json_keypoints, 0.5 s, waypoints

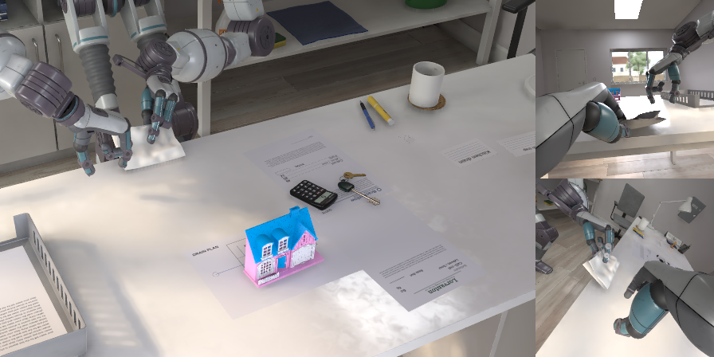R 695 -324 70, -3 1 -100, 4 100 1, 31, tips 21 22 153, 22 93 155, 9 54 93. L 579 -178 30, 57 -50 -65, -81 -18 -56, 0, tips 22 -52 153, 24 -72 155, 9 -56 79. Camera 2104 -780 1106, -69 42 -59, 49 87 5
{"right": {"points": [698.1, -325.3, 190.1, 693.8, -350.0, 70.0, 696.1, -298.9, 70.3], "thumb": [21.4, 22.2, 153.1], "index": [21.5, 93.3, 154.6], "middle": [8.6, 54.3, 93.0]}, "left": {"points": [511.2, -117.8, 108.3, 571.0, -179.8, 24.1, 587.2, -176.1, 35.3], "thumb": [21.8, -52.4, 153.4], "index": [24.0, -71.9, 155.5], "middle": [8.7, -56.0, 78.9]}}

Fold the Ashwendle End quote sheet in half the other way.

{"right": {"points": [693.9, -347.3, 184.0, 700.6, -372.5, 64.0, 702.8, -321.2, 64.4], "thumb": [21.3, 22.4, 153.1], "index": [21.5, 93.5, 155.3], "middle": [8.6, 54.0, 93.1]}, "left": {"points": [561.1, -118.6, 171.5, 587.4, -180.6, 71.7, 606.5, -177.0, 76.5], "thumb": [22.8, -65.1, 148.5], "index": [26.0, -58.2, 151.4]}}
